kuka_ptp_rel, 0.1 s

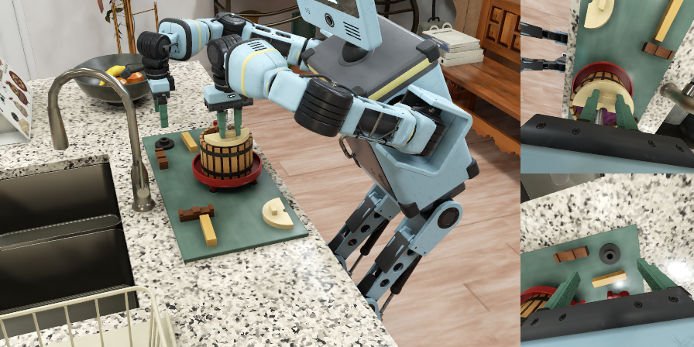R joints 135 31 -99 71 -76 95 -140, 612 -227 115, 0 1 -100, -1 -100 -1, 102. L joints 144 19 -93 90 -65 95 -16, 481 51 175, -1 -1 -100, 100 4 -1, 29. Torso joints 388. Base. Camera 801 1272 814, -27 -81 -52, -95 31 0

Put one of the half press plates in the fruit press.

L: PTP_REL {A1 -0.02, A2 -0.44, A3 0.06, A4 -0.16, A5 0.04, A6 -0.07, A7 0.28}
L: GRIP(17.7)
